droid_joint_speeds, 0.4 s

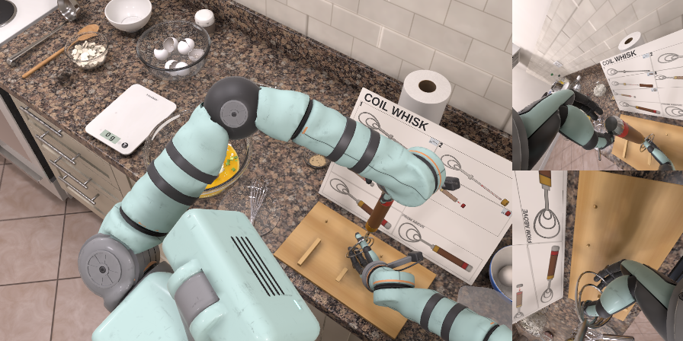R joints 67 45 -91 111 38 -37 -117, 451 5 83, 56 82 -12, -7 -9 -99, 40, tips 17 15 105, 18 72 106, 3 63 107. L joints 133 22 -108 85 143 -108 164, 447 -10 332, 1 0 -100, -60 -80 0, 35, tips 12 -15 104, 18 -63 106, 3 -62 105. Torso joints 370. Base. Camera -136 -193 1197, 45 37 -81, 61 -79 -2

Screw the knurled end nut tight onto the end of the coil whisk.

[0.00, 0.00, 0.00, 0.00, 0.00, 0.00, 0.00, 0.69, 0.000, 0.000, 0.000, 0.000, 0.000, 0.000, 0.000, 0.000, 0.000, -0.34, 0.35, 0.46, 0.41, -0.91, 0.31, -0.88, 0.59, 0.002, -0.004, 0.000, 0.000, 0.000, 0.000, 0.000, 0.000, 0.000, 0.001, 0.000, 0.000, 0.000]
